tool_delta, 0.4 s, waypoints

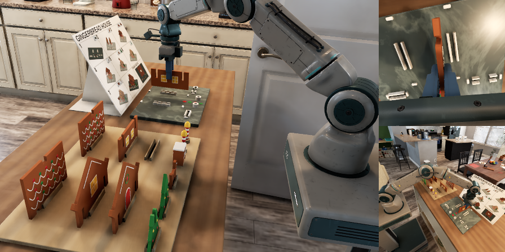R -50 412 1174, 3 100 -1, 27 0 96, 6. Base. Camera 513, 3 47 88, 100 -6 0

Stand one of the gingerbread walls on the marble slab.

R506527513499500490494 B500500500
